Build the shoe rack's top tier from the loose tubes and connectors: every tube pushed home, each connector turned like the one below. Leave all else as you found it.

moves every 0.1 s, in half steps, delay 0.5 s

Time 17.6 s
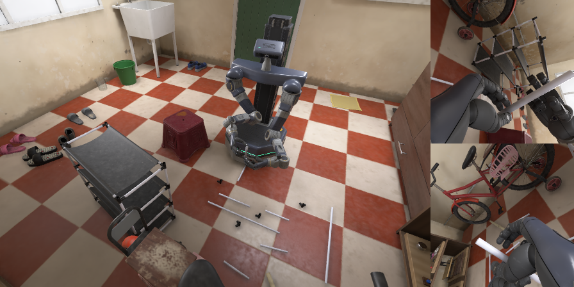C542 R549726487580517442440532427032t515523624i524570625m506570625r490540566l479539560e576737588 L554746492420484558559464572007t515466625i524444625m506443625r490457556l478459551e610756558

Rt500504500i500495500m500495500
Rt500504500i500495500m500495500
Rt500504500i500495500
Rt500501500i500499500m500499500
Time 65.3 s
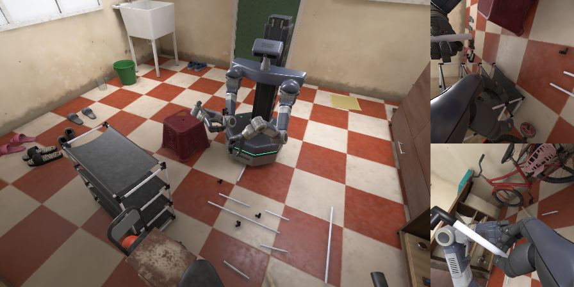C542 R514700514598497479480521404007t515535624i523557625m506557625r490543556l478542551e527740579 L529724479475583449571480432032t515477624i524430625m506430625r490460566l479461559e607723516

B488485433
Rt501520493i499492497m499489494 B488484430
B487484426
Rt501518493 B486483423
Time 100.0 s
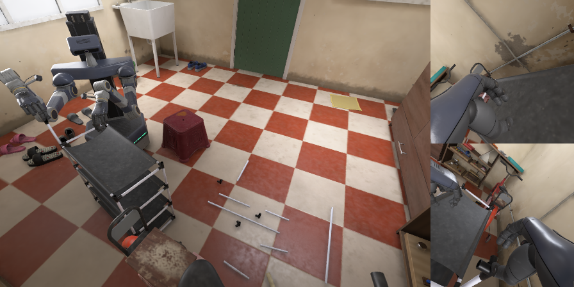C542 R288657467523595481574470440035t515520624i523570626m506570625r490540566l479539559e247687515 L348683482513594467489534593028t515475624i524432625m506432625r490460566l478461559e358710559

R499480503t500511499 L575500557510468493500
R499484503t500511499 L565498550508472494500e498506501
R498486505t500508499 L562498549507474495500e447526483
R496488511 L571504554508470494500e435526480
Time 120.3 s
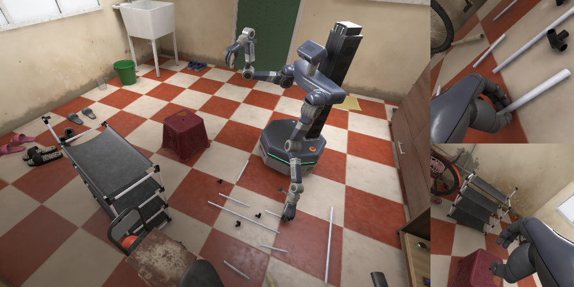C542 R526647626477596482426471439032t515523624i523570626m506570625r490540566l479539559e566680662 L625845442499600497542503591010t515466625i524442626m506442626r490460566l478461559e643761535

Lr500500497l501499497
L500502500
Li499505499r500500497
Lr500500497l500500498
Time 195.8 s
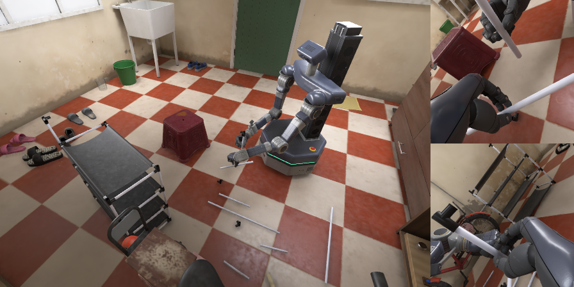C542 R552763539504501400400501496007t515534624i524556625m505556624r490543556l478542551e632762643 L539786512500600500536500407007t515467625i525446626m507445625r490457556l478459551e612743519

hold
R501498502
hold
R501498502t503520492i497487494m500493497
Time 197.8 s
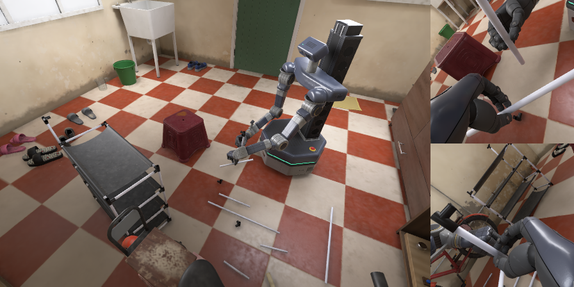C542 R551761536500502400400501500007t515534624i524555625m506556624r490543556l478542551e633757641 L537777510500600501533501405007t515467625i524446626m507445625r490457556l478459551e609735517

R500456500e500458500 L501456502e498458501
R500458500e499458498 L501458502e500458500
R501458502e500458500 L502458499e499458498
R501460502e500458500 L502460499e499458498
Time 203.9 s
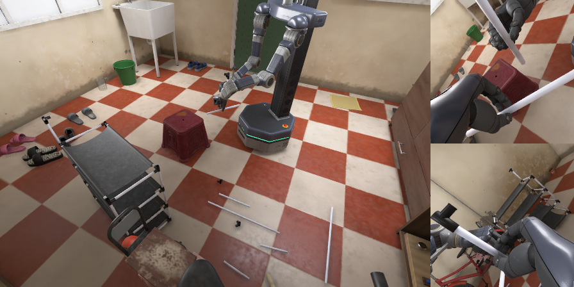C542 R519679585520502402402501480006t515534624i524555625m506556624r490543556l478542551e581674701 L511695557500600501550501414007t515467625i525446626m506445625r490457556l478459551e581652575

B526429525
B526430525
B525430525
B525430525
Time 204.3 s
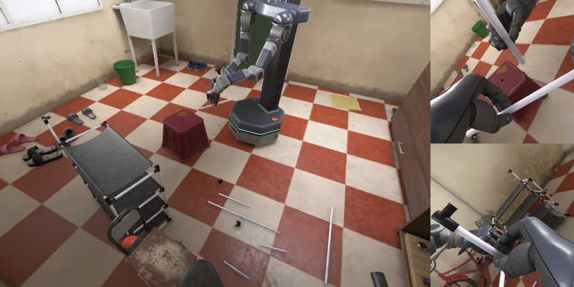C542 R504679601527502404404501473007t516534624i524555625m506556624r490543556l478542551e558674722 L498695573500600501557501418007t515467625i525446626m506445625r490457556l478459551e568652596

B525431525
B525432524
B525433524
B524434524
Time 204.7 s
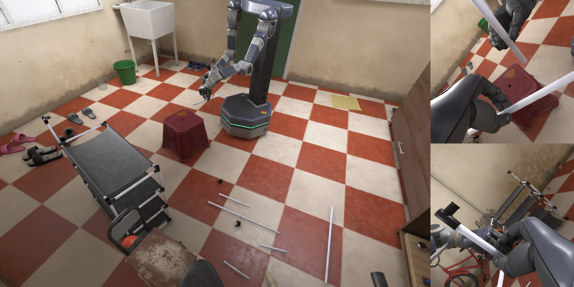C542 R490679616534502406406501466006t516534624i523556625m506556624r490543556l478542551e532674742 L486695586500600501562501422007t515467625i525446626m506445626r490457556l478459551e552652617

B523435523
B523437522
Rt503522492m499493497 B522440521
B521442521
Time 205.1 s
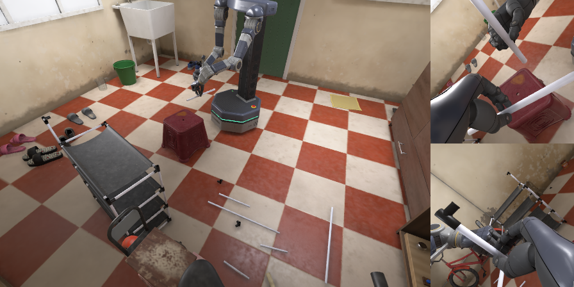C542 R473679630541502409409501459006t516534624i523556625m506556624r490543556l478542551e506674759 L472695601500600501568501427007t515467625i525446626m506445626r490457556l478459551e534652636

B520444520
B519447519
B518450518
Rt503521492i498488495m500494497 B517453517
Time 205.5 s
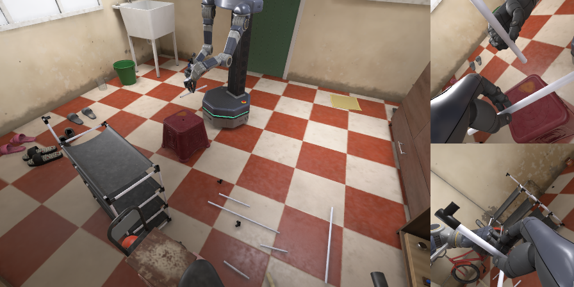C542 R456679643547502412412501453006t516534624i523556625m506556624r490543556l478542551e479674774 L457695613500600501573501432007t515467625i525446626m506445626r490457556l478459551e517652653

B516456516
B515459514
B513463513
Rt503520493i498489496 B512466512
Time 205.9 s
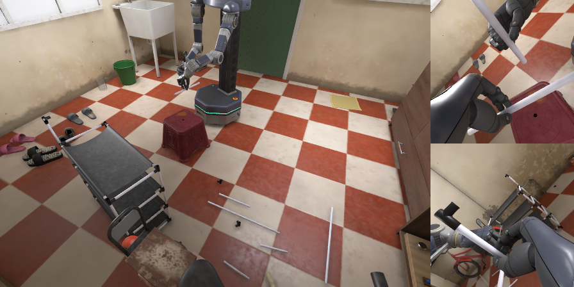C542 R439679654553502415415501447006t516534624i523556625m506556624r490543556l478542551e456674785 L442695624500600501577501437007t515467625i525446626m506445626r490457556l478459551e501652667

B510470511
B509474509
Rt503519493 B507478508
Rt503518493 B506482506
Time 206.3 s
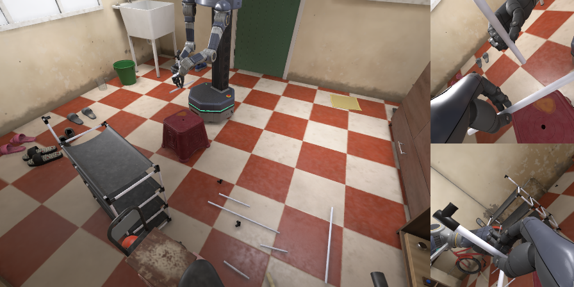C542 R427679661557502418418501443007t516534624i524556625m506556624r490543556l478542551e437674792 L431695631500600501580501440007t515467625i525446626m506445626r490457556l478459551e488652677

Rm499494497 Lt504486496m500505497 B505486505
Ri497490496 B504491503
B502495502
B501497501
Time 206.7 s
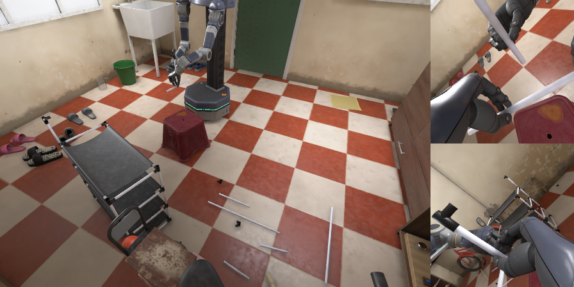C542 R420679664559502419419501441007t516534624i524556625m506556624r490543556l478542551e424674797 L424695635500600501582501443007t515467625i525446626m506445626r490457556l478459551e478652683

Rt503520492i498488495 B504495502
B510489504
B517482506
B523475508
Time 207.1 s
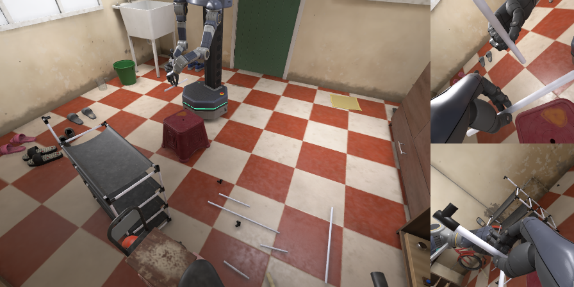C542 R415679666560502420420501440007t516534624i524556625m506556624r490543556l478542551e418674799 L420695637500600501583501444007t515467625i525446626m507445625r490457556l478459551e474652686

B528469510
B533464512
B537460513
Rt503521492m500493497 B540456515
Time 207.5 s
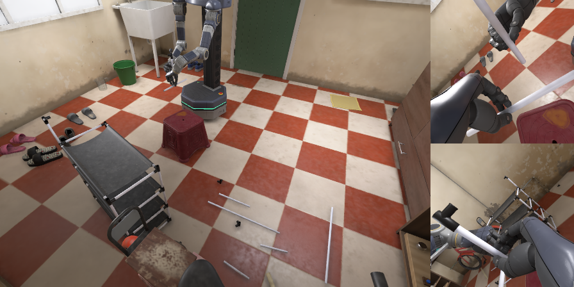C542 R413679666561503421421501439007t516534624i524556625m505556624r490543556l478542551e414674799 L418695637499600501583501445007t515467625i525446626m507445625r490457556l478459551e471652687

B543453516
B545451516
B547450517
B547449517
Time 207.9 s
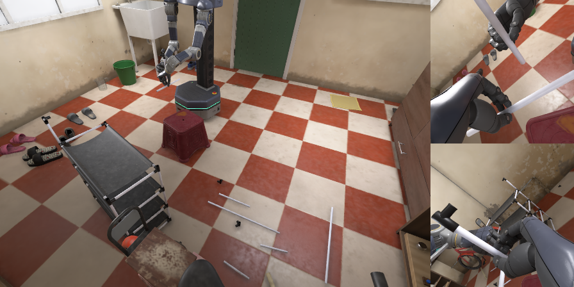C542 R399679665563502423423501437007t516534624i525556625m505556624r490543556l478542551e396674798 L405695636499600501585501447007t515467625i525446626m507445625r490457556l478459551e456652687

B547450517
B545451516
B543453516
Rt503520493 B540456515
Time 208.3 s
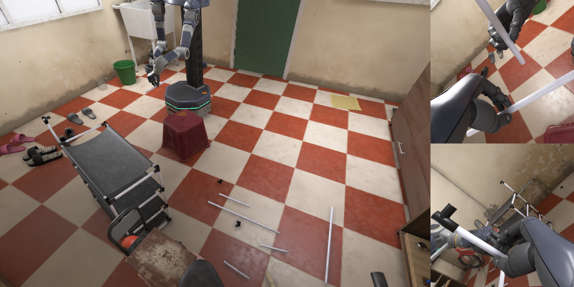C542 R374679662567502426426501433007t515534624i525556625m506556624r490543556l478542551e368674795 L382695633499600501588501452007t515467625i525446626m507445625r490457556l478459551e433652687

B537460513
B532465511
B527470510
B522476509
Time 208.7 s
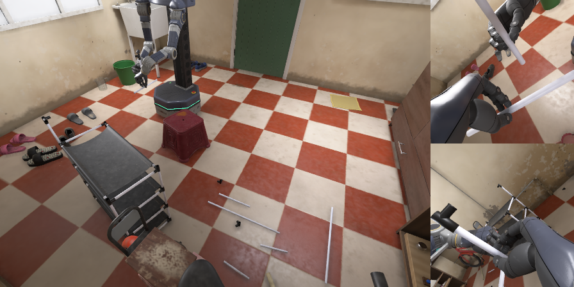C542 R351679657571502430430501429007t515534624i525556625m506556624r490543556l478542551e338674790 L360695629500600501590501456007t515467625i525446626m507445625r490457556l478459551e409652685

B517482506
Rt503519493m500494497 B510489504
B504495502
Rt503518493 B503499502
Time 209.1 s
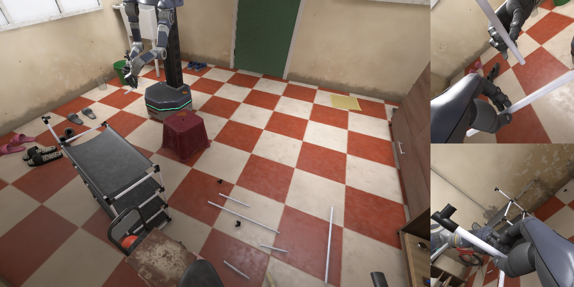C542 R333679653574502433433501426007t515534624i525555625m506556624r490543556l478542551e313674785 L343695625500600501592500460007t515467625i525446626m507445625r490457556l478459551e389652683

B508499503
B515497507
B522495510
Rt504520492m499493497 B528494514
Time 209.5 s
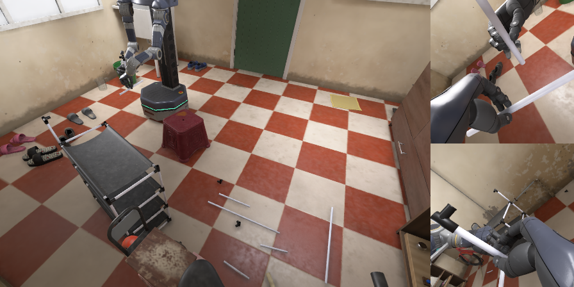C542 R326679651575502434434501425007t515534624i525555625m506556624r490543556l478542551e302674782 L336695623500600501592500461007t515467625i525446626m507445625r490457556l478459551e379652682

B534494516
B539493519
Rt504521492i496488495m500493497 B543492521
B548491524
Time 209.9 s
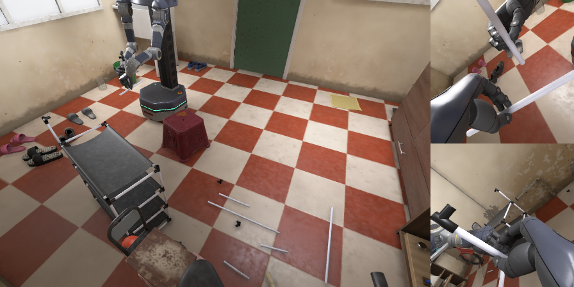C542 R325679647576502435435501424007t515534624i525555625m506556624r490543556l478542551e300674779 L336695620499600501593501463007t515467625i525446626m507445625r490457556l478459551e378652680

Rt504522492 B552491525
B556490527
B559490529
B561489530
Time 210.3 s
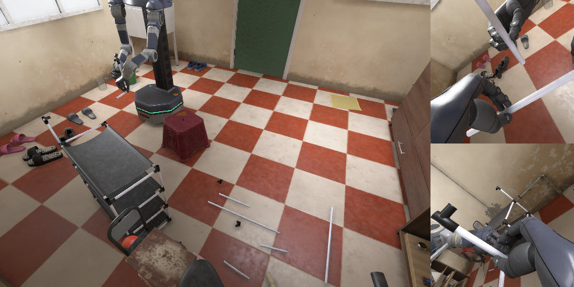C542 R322679636579502438438501421007t516534624i525555625m505556624r490543556l478542551e290674765 L334695609499600500594501467007t515467625i525446626m507445625r490457556l478459551e373652670

Rt503521492 B563489530
B564489531
Rt503520492m500494497 B565489532
B564489532
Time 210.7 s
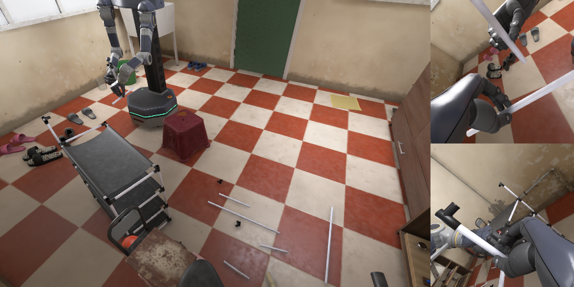C542 R317679614584502445445501416006t516535624i522556625m506556624r490543556l478542551e276674743 L331695588499600500597501475007t515467625i525446626m507445625r490457556l478459551e366652655

B564489531
B562489530
B560489529
B557490528
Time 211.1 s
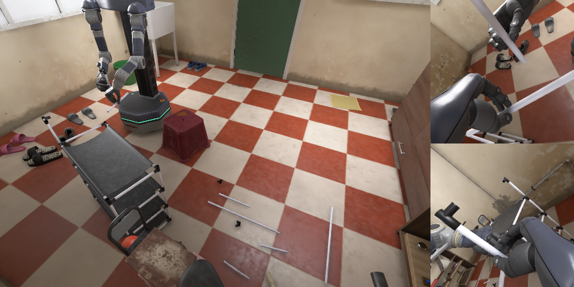C542 R314679590589502454454501411006t516535624i522556625m506556624r490543556l478542551e261674715 L331695566499600500599501485007t515467625i525446626m507445625r490457556l478459551e359652635

B553491526
B549491524
B545492522
B541493520
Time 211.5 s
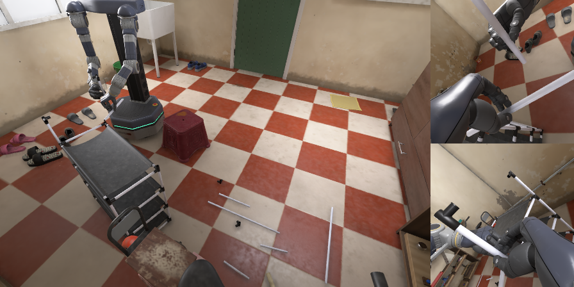C542 R313679568592502461461501408006t516535624i522556625m506556624r490543556l478542551e249674684 L332695546499600500600501493007t515467625i525446626m507445625r490457556l478459551e354652615

B535493517
Lt502486496m499504499 B529494514
B523496511
B518497509
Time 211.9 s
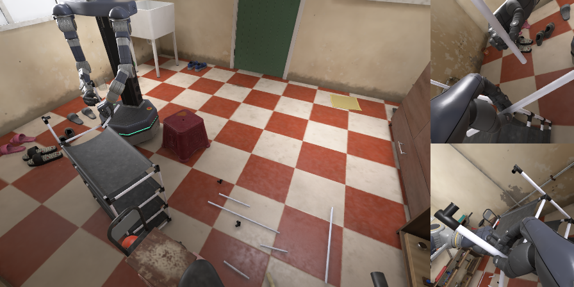C542 R314679545595502470470501405006t516535624i522556625m506556624r490543556l478542551e240674658 L335695524499600500600501502007t515467625i525446626m507445625r490457556l478459551e351652597

B511498506
B505499502
Rt502520493i499488495
hold
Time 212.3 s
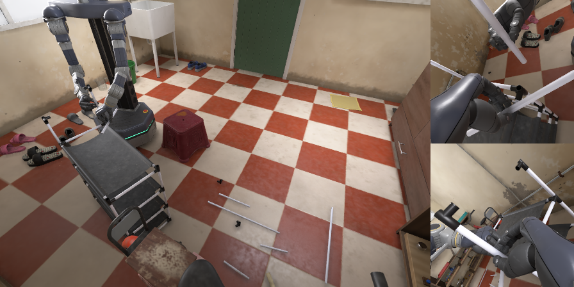C542 R316679533597502474474501403006t516535624i522556625m506556624r490543556l478542551e236674640 L338695513499600500600501507007t515467625i525446626m507445625r490457556l478459551e350652585

hold
hold
R512506488503496501500 L510498493500498500500
R527514476506494504500t503519493i497490496 L522496486499496498500
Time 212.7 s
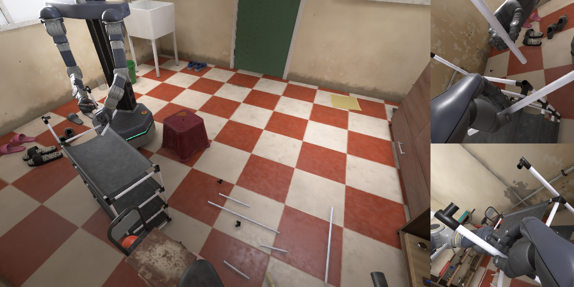C542 R317679529597502476476501403006t516535624i522556625m506556624r490543556l478542551e235674634 L339695509499600500600501508007t515467625i525446626m506445626r490457556l478459551e350652581

R531516471508492503500t503518493 L527496482499494498500
R528518473508492503500 L527496482
R518520481 L528496484499496498500
R509520492503498503500t503519493 L524496485499494498500
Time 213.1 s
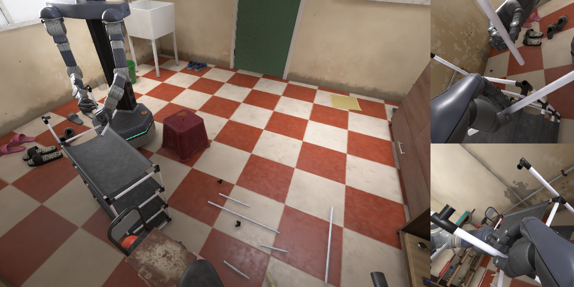C542 R317679529597502476476501403007t515534624i524555625m506557624r490543556l478542551e235674634 L339695510499600500600501508007t515467625i525446626m506445626r490457556l478459551e350652581

R504512498501498502500t503520492i498489495m499493497 L514496492
hold
hold
Rt504521492i498488495m500492496 L499498503
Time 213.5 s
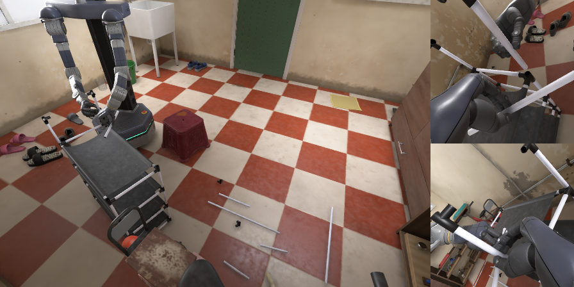C542 R323683523598506481481506402007t515534624i523556625m506557624r490543556l478542551e238672625 L344695506500600500599500511007t515467625i525446626m506445626r490457556l478459551e352648578

Rt504522491i498487495
Rt504523491m499491496
Rm499491496
Rt503522491
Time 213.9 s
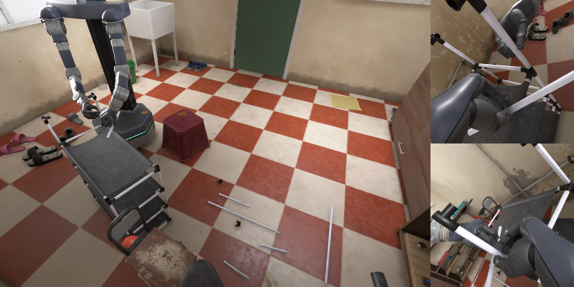C542 R324686522598507483482506402007t515535624i523556625m506557624r490543556l478542551e239671623 L348695503500600500599500514007t515467625i525446626m506445626r490457556l478459551e354646576

Lt504486496m499505497
Rt503521492i497488495m500492497
hold
hold
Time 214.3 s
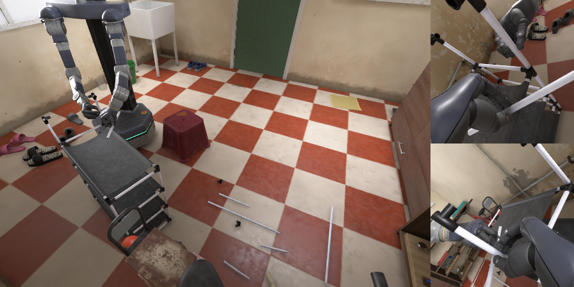C542 R324686522598507483482506402006t515535624i524556625m506556624r490543556l478542551e239671623 L348695504501600500599499514007t515467625i525446626m506445626r490457556l478459551e354646576

R501500502t503520492i498489495m499493496
R501504502t503519493i498489496
R501504502
R499504503
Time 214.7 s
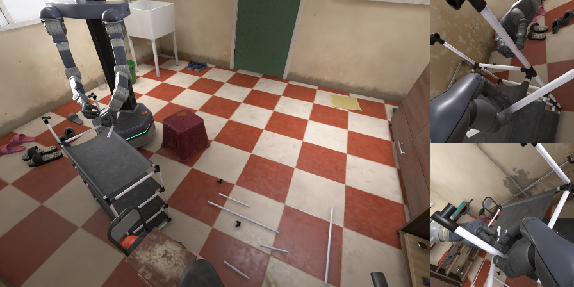C542 R324686522598507483482506402006t515535624i524556625m506556625r490543556l478542551e239671623 L348695504501600500599499514007t515467625i525446626m506445625r490457556l478459551e354646576

R498502501
R498504501
R498504501
R499504503
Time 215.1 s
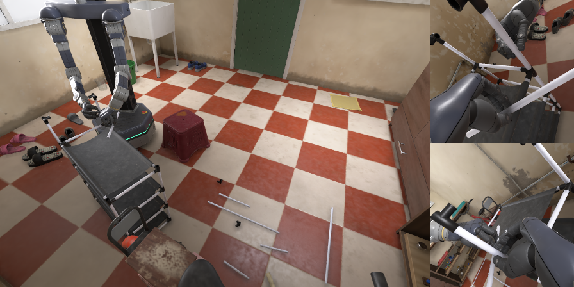C542 R324687522598507483482506402007t515535624i524556625m506556624r490543556l478542551e240671623 L348695504501600500599499514007t515467625i525446626m506445625r490457556l478459551e354646576

hold
L499498503
R498500501
hold
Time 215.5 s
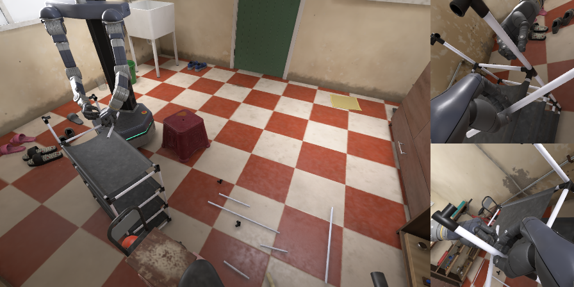C542 R324688522598507483482506402007t516534624i524556625m506556624r490543556l478542551e240671623 L348695504501600500599499514007t515467625i525446626m506445625r490457556l478459551e354646576

Lt502486496
R499500503
R497500503496500500500
R496502506
R497504503
R499506503498500501500
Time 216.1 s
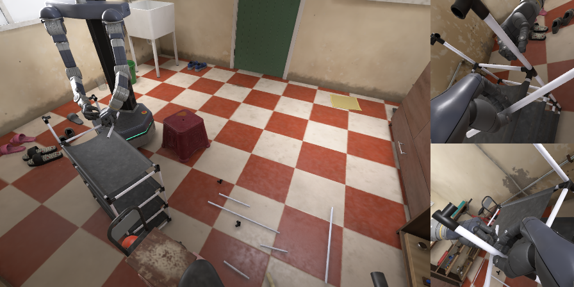C542 R324688522598507483482506402007t516534624i524556625m506556624r490543556l478542551e241671623 L348695504501600500599499514007t515467625i525446626m506445625r490457556l478459551e354646576

R499508503
R499508503
R498508501i497488495m500494498
R498510501
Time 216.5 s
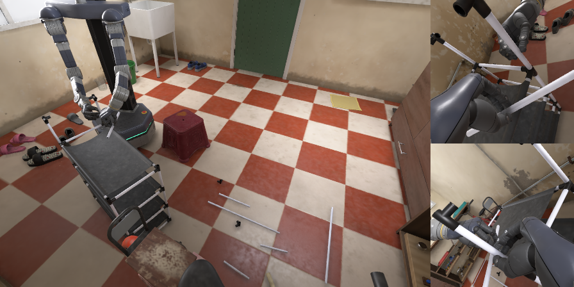C542 R324688523598506482482504402007t516534624i524556626m506556624r490543556l478542551e241671623 L348695504501600500599499514007t515467625i525446626m506445625r490457556l478459551e354646576

R498510501
R499510503
hold
Rt500518493
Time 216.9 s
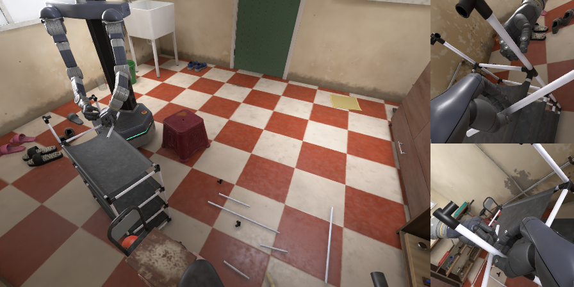C542 R324689523598506482482503402006t517534624i525556626m506556624r490543556l478542551e242671624 L348695504501600500599499514007t515467625i525446626m506445625r490457556l478459551e354646576

hold
Rt500517494i497489495m499495498
hold
R498498501500500500500
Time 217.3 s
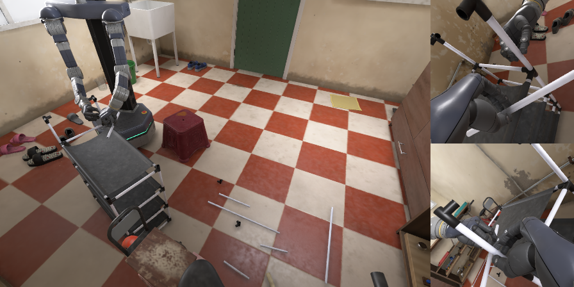C542 R324690522598506482482503402006t517534624i525556626m506556624r490543556l478542551e242671623 L348695504501600500599499514007t515467625i525446626m506445625r490457556l478459551e354646576

hold
Lm500504498
hold
R499498503
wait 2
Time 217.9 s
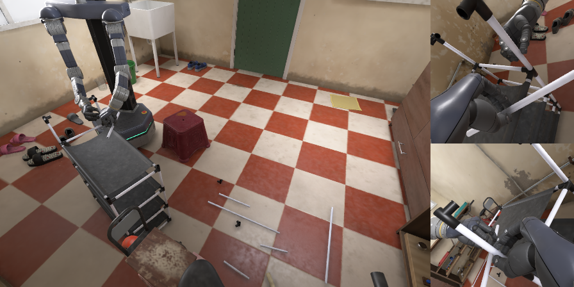C542 R324690522598506482482503402007t517534624i525556625m505556624r490543556l478542551e242671623 L348695504501600500599499514007t515467625i525446626m506445625r490457556l478459551e354646576

hold
hold
Rt500509497i498494498m500498499
Rt501500500i500499500m500499500
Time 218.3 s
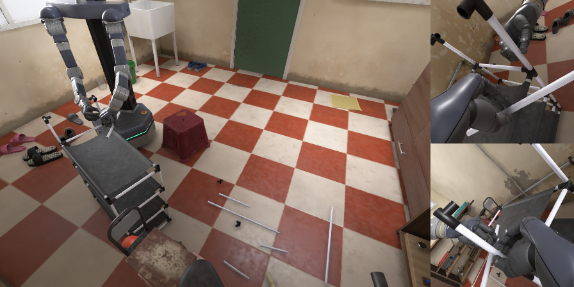C542 R324690522598506482482503402007t516534624i525556625m505556624r490543556l478542551e242671623 L348695504501600500599499514007t515467625i525446626m506445625r490457556l478459551e354646576

Rt500498500i500502500m500502500
Rt500498500i500503500m500503500
Rt500497500i500504500m500504500
Rt499493500i500509500m500509500r500499502l500499501
Rt499491500i500512500m500512501r501497503l500500503
Rr500498506l500499504
Ri499506500m501506500r500499504l501497504
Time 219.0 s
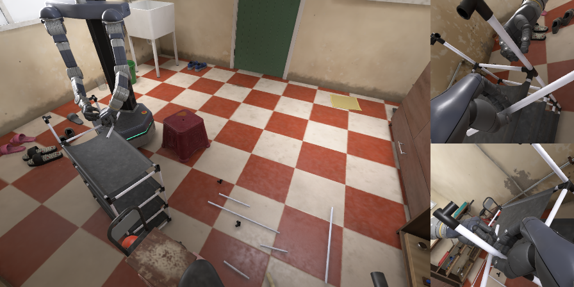C542 R324690522598506482482503402010t517532624i525557625m505557625r490543556l478542551e242671623 L348695504501600500599499514007t515467625i525446626m506445625r490457556l478459551e354646576

Rm501502500r500500503l501498505
Rr500500502
Rr500500502
Rr500500502l500500502
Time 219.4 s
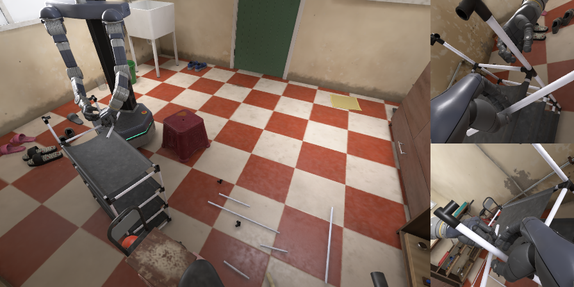C542 R324690522598506482482503402028t516525624i525568625m506567625r490541558l478541553e242671624 L348695504501600500599499514007t515467625i525446626m506445625r490457556l478459551e354646576

Rr500500502
Rr500500502
Rr500500502
Rl501500500
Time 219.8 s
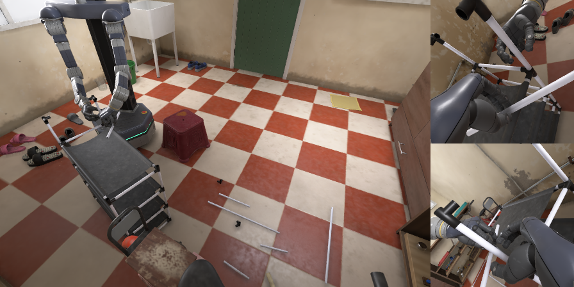C542 R324690522598506482482503402034t515522624i524571625m506571625r490540562l478539558e242671623 L348695504501600500599499514007t515467625i525446626m506445625r490457556l478459551e354646576

hold
hold
Li497510496
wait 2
R485502504
R469506509
R445504513
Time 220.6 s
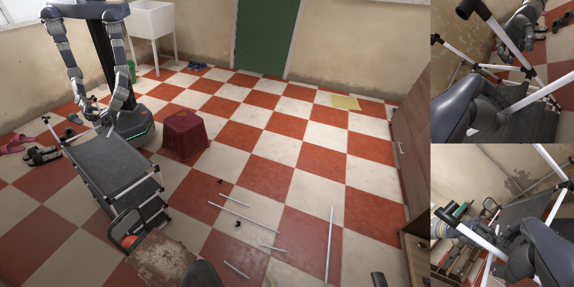C542 R324690522598506482482503402034t515522624i524571625m506571625r490540566l479539560e242671623 L348695504501600500599499514007t515467625i525446626m506445625r490457556l478459551e354646576

R432498514
R455496511
R485496504
hold
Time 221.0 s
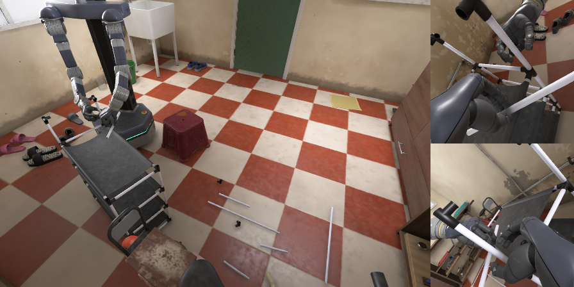C542 R323690523598506482482503402034t515522624i524571625m506571625r490540566l479539560e242671624 L348695504500600500599500514007t515467625i524446626m506445625r490457556l478459551e354646576

hold
R490472498499496509500t500503500i500496500m500496500
R481444495496492517500t500504500i500495500m500495500
R473430494495492519500i500495500m500495500e467498488
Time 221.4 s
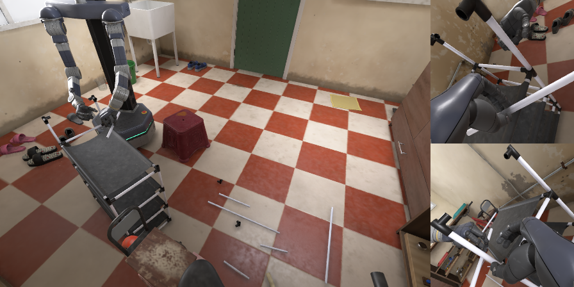C542 R312690525598506482482503402034t515522624i524571625m506571625r490540566l479539560e236673629 L348695504501600500599499514007t515467625i524446626m506445625r490457556l478459551e354646576

R474426496494490522500t499504500i500495500m500495500e473496483
R473420492496488526500i500495500m500495500
R470414491495488528500t500503500i500495500m500495500
R465406489493488529500t500504500i500495500m500495500
